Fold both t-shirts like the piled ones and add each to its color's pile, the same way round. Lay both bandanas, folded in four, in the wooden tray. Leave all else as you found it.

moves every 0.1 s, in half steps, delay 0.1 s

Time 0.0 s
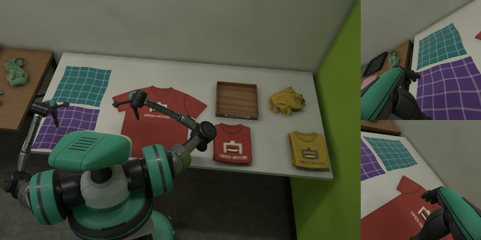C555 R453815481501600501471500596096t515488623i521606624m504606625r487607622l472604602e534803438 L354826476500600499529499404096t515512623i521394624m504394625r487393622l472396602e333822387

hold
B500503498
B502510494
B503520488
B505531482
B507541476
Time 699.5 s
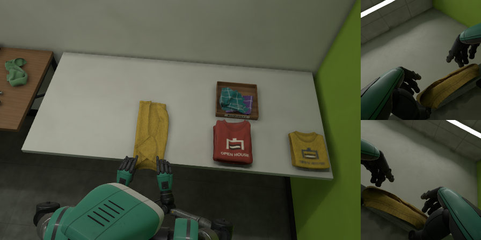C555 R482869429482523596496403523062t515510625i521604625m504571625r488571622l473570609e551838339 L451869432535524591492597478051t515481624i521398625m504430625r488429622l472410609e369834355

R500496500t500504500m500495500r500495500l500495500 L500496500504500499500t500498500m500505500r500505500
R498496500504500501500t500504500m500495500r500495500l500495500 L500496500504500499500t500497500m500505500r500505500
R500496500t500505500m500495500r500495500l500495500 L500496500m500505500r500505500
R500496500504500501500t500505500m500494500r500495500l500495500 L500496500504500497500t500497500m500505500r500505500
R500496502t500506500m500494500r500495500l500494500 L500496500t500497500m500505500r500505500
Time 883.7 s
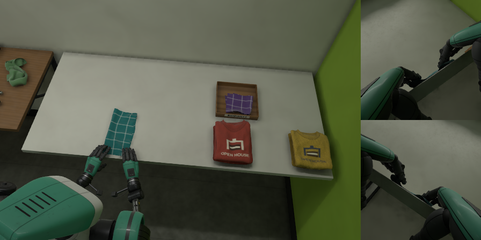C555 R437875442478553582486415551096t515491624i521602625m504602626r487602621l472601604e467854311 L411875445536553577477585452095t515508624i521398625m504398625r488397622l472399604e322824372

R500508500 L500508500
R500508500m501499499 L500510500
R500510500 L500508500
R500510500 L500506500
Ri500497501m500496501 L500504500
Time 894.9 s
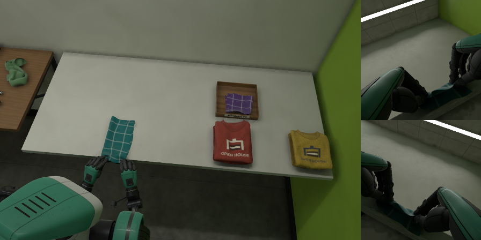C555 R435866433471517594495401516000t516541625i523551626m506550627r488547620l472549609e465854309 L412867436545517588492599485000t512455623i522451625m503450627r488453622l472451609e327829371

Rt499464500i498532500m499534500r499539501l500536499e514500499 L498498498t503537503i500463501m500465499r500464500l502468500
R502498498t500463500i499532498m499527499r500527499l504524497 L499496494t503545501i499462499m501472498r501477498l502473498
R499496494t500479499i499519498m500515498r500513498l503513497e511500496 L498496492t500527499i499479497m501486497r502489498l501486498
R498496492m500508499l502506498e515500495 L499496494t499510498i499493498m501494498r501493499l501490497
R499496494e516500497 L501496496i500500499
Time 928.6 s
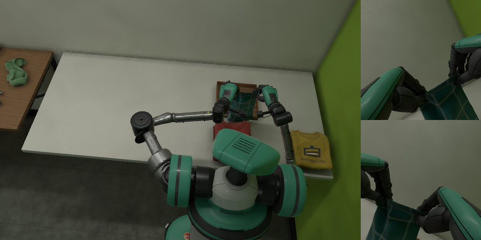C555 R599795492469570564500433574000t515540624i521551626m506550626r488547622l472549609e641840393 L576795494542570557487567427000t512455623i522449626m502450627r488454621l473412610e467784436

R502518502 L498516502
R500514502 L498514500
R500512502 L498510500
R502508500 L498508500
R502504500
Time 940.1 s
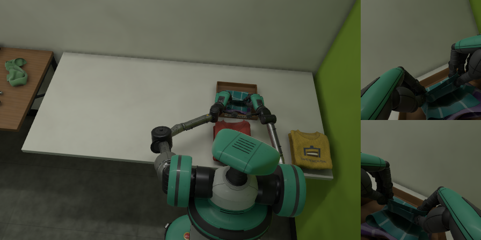C555 R602852524468578554501444583000t515541624i521551626m506550626r488547622l472549609e632841397 L579853525541578547486556419000t512455623i522449626m502450627r488454621l473412610e487812436

R499510478498500500500 L497510478
R499506486 L499506484498500500500
R500502492
hold
hold
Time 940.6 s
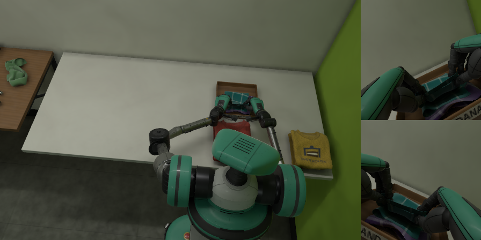C555 R602854519468579553501444583000t515541624i521551626m506550626r488547622l472549609e633844393 L578855521541579546485556418000t512455623i522449626m502450627r488454621l473412610e484813435

R500500500
R500500502
R501496506 L499494504
R500490512 L500488508500498500500
R502482518502498500500 L501482516502498500500
R503478524502496500500 L502480520504498499500
R504478528502496500500 L503478524504498499500
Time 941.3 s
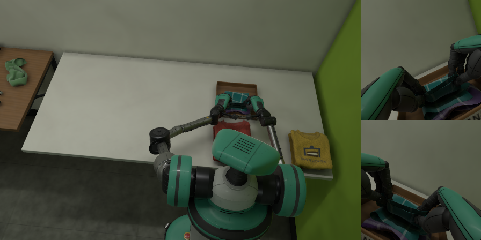C555 R602852522468578553501444583000t515541624i521551626m506550626r488547622l472549609e633842395 L579853523541578547486556418000t512455623i522449626m502450627r488454621l473412610e485813435

R502478530504498501500 L503478524502496500500e513484512
R502478530504498501500 L501480524502496500500
R503480532504496499500 L503482524
R503482532 L503484526502498500500
R503484532502498500500 L503484526504496499500
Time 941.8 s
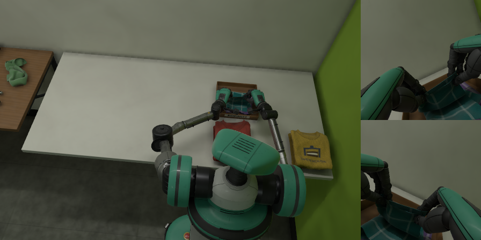C555 R603847529466577554498442581000t515541624i521551626m506550626r488547622l472549609e634838403 L579848529540577549488558419000t512455623i522449626m502450627r488454621l473412610e489810437

R501486533502498502500 L501486526
R503486534504496501500 L503486526502496500500
R503488534 L503486526502496502500
R503486534502496500500 L505488525
R501488533502496500500 L501488526504496499500
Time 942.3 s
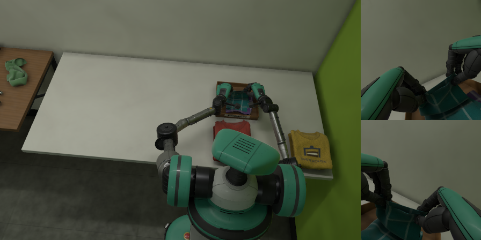C555 R604844538465576555496440580000t515541624i521551626m506550626r488547622l472549609e635831411 L580844536539576552491559420000t512455623i522449626m502450627r488454621l473412610e494808439

R502488530504496499500 L503490522
R500500512502496500500 L502500508502496500500
R499508494 L500508490500496500500
R498518480500498500500 L497518476500496500500e489510494
R499518474 L496520472e484512493
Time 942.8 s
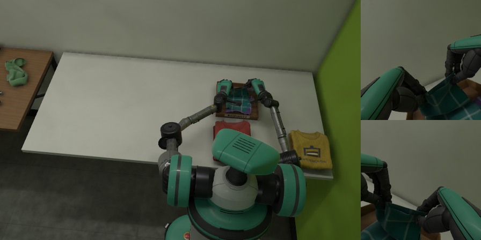C555 R604843543463575555493439579000t515541624i521551626m506550626r488547622l472549609e634826415 L581844540537575554493561421000t512455623i522449626m502450627r488454621l473412610e498809439

R498520472 L498520470500498500500e484514493
R498522472 L498520470e484516491
R498520472 L498520470e484516491
R498520470 L498520470e484514491
R498520470 L495520468
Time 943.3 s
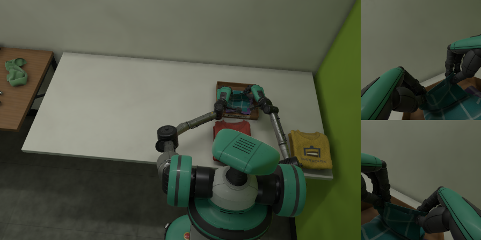C555 R603848536463575555493439579000t515541624i521551626m506550626r488547622l472549609e636831409 L580849533536575555494561421000t512455623i522449626m502450627r488454621l473412610e493812437

R498520470 L496520470
R499518474 L498518472
R499514476 L497516476
R500510482 L498510482
R499508486 L497506486
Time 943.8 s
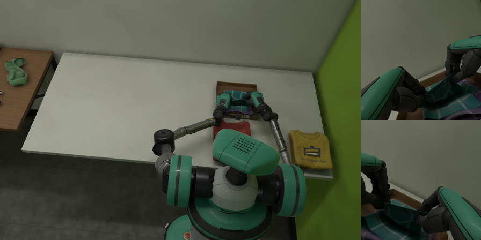C555 R602853529463575555493439579000t515541624i521551626m506550626r488547622l472549609e638836402 L579854525536575555494561421000t512455623i522449626m502450627r488454621l473412610e490816435

L500504492
hold
hold
hold
R501494504 L499492504
R502486510 L500486510
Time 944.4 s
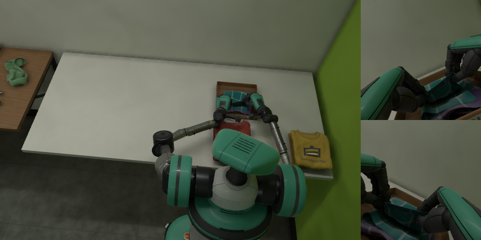C555 R602854528463575554493439579000t515541624i521551626m506550626r488547622l472549609e638837401 L579855524536575555494561421000t512455623i522449626m502450627r488454621l473412610e489817434

R502478518 L502478520502500500500
R503472524502500500500 L503474524
R505470525 L506470527
R505470525502498500500 L506470527e515478513
R505472525 L506472527502500502500e517478513
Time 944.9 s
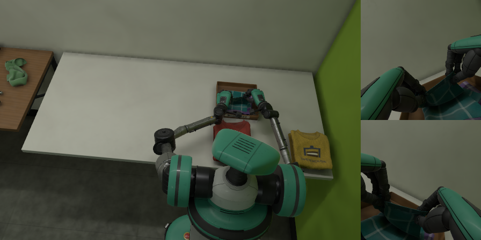C555 R603849532463575555493439579000t515541624i521551626m506550626r488547622l472549609e638834405 L580850529537575556494561421000t512455623i522449626m502450627r488454621l473412610e491814436

R507472525502500500500 L506472527e517480513
R505472525 L508472527e519484510
R508472527 L508472529e520484510
R508472529502500502500 L508472529502500500500e522482510
R508474527 L506474529
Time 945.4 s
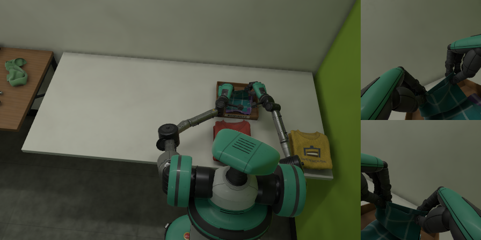C555 R605842539463574556492438578000t515541624i521551626m506550626r488547622l472549609e637828412 L582843536536574556494562422000t512455623i522449626m502450627r488454621l473412610e496809439

R508474527502500500500 L508474529
R508474527 L510474531
R510474527502500500500 L510474531502500500500
R510476527 L510476529
R513480524 L511480524
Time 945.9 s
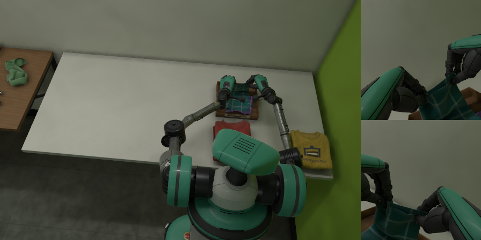C555 R607836546462573556492437577000t515541624i521551626m506550626r488547622l472549609e635822418 L584837544536574557494563423000t512455623i522449626m502450627r488454621l473412610e503805441

R512488518 L514488518
R509506504 L509506506
R506524491 L507524492
R503536483 L503536483
R502534481 L500536480
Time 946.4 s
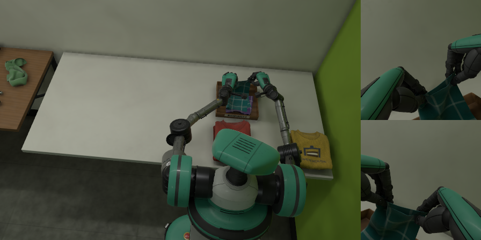C555 R610836549462573557493437577000t515541624i521551626m506550626r488547622l472549609e633819421 L586836547536574557494563423000t512455623i522449626m502450627r488454621l473412610e509804441

R500534480 L497534478e489520494
R499532476 L499532476e487516495
R498528472 L499528474
R500526469500502500500 L496526472
R499524467 L495524468500502500500
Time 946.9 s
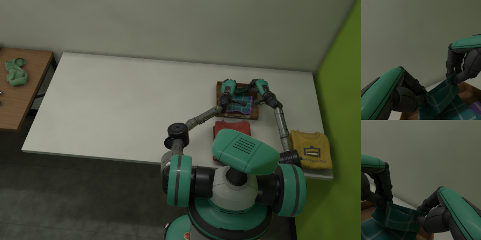C555 R610844544462573557493437577000t515541624i521551626m506550626r488547622l472549609e635825415 L586845542536573557494563423000t512455623i522449626m502450627r488454621l473412610e505809439

R497522466500502500500 L495522468
R497520466 L497522466
R499520465 L495518468
R499520465 L497518466
R497520466500500500500 L495518466e478512492
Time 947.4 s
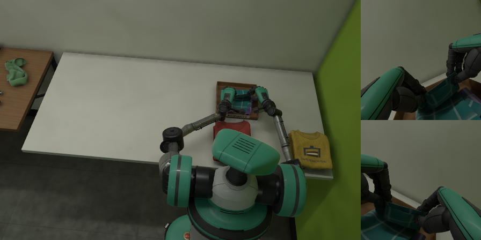C555 R609850535463573557494436577000t515541624i521551626m506550626r488547622l472549609e639832407 L586851533537573557493563423000t512455623i522449626m502450627r488454621l473412610e500814436

R497516468 L497518468e480510494
R498514470 L496514472e482508493
R499510478 L497510478
R499506486 L499506484
L498504492
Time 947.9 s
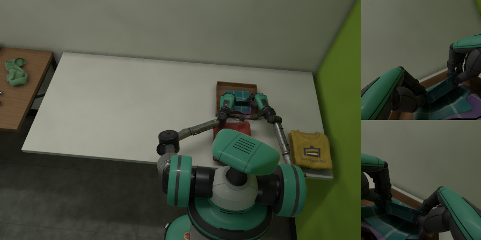C555 R608854527463573558494436577000t515541624i521551626m506550626r488547622l472549609e640837399 L585854526537573557493564423000t512455623i522449626m502450627r488454621l473412610e495817435

R500500498
hold
hold
R502498498t505536480i497478489m499488493r499502500l500501500 Lt507469482i496522489m503512492r500498500l500501500
Rt503518492i499492496m498499497r499508501l499505500 L500496498t505487493i498508496m502500497r498489502l500509501
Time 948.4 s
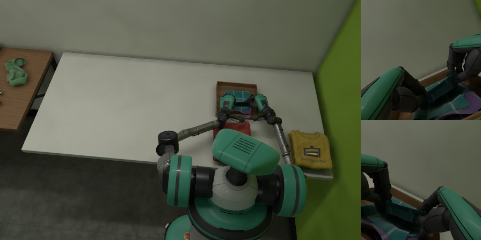C555 R608855527463573557494436577000t515541624i521551626m506550626r488547622l472549609e641837398 L585855525537573557493563423000t512455623i522449626m502450627r488454621l473412610e495818434

R502498498t501495499i499509499m499511499r499515501l499517501 Lt503509500i499490500m501489498r499487501l500514501
R499498496t500486500i499514499m500513499r500518501l500517500 L500496498t503517501i499485500m502485499r499483501l500515499
R499496496t500483501i499514499m500516500r501512499 L500496498t503520503i499483500m502486499r501490499l501509499
Rt500489501i500509500m500508500l501505499 L501496496t501513502i499491499m501492500r501493499l500504499
R500496498t500497500i500502500r500501499 L501496496t500504500i500499499m501498500l500502500
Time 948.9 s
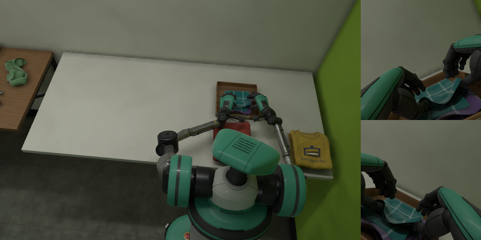C555 R608854526463573558494436577023t515528624i521566625m504565625r488566622l472567609e641838398 L585854525537573557493563423024t515472624i521432626m504434625r487435622l473429610e494818434

Lm500501500
R500496498l500501500 L500496498t500499500
R499496496
L500496498
R500498498
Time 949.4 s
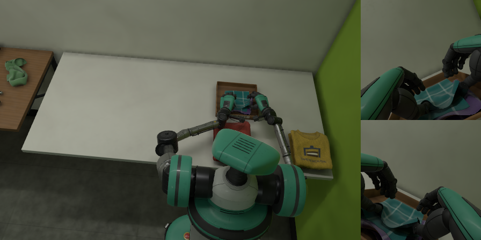C555 R608853525463573557494436577025t515527624i521566625m504567625r487567621l472569609e641838397 L585854524537573557493563423024t515473624i521434625m504434625r488433622l472431610e494817434

L500498498
hold
hold
R499496494 L499496494
R500492488 L500492488
R500488480 L498488480
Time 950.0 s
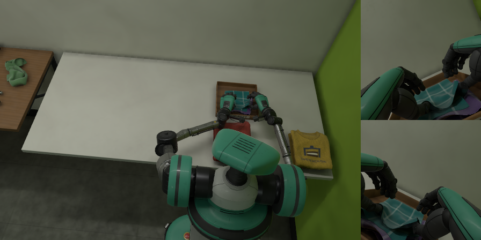C555 R608853525463573557494436577025t515527624i521566625m504567625r487567621l472569609e641838397 L585853523537573557493563423024t515473624i521434625m504434625r488433622l472431610e493817434

R499486476500502500500 L497486476
R497484474 L497484474
R497482474 L497482474500502500500
R499480476 L497482476
R499482478 L499480478e484490501
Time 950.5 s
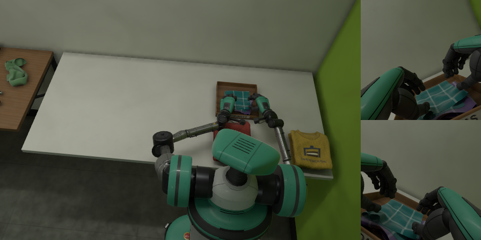C555 R607849519464573558494436577025t515527624i521566625m504567625r487567621l472569609e641841392 L584849517537573557493563423024t515473624i521434625m504434625r488433622l472431610e489817433

R499480478500502500500 L498480480500502500500e484488503
R499478478 L498478480
R497478478500502500500 L498478482500502500500
R498476480 L498474482500502500500
R498476480500502500500 L499474484500502500500
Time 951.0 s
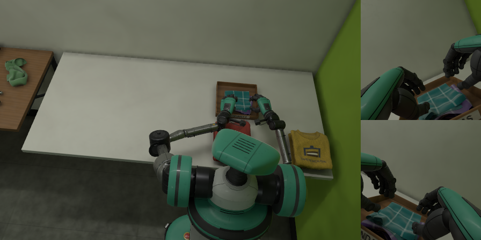C555 R607843513464573559495436577025t515527624i521566625m504567625r487567621l472569609e640843387 L583844512538573556492564423024t515473624i521434625m504434625r488433622l472431610e485816434

R498476482 L499476484
R498476482 L499476484500502500500
R498474482 L499474484
R499476484500502500500 L498476488
R500478488 L498478490
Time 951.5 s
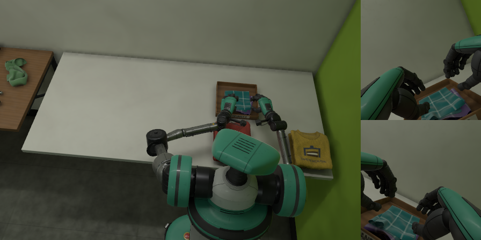C555 R607837508465573559496436577025t515527624i521566625m504567625r487567621l472569609e640845384 L583838508539573556491564423024t515473624i521434625m504434625r488433622l472431610e482814434

R498484492 L499484494e493488504
R499488494 L499488496500502500500
L502494498
hold
hold
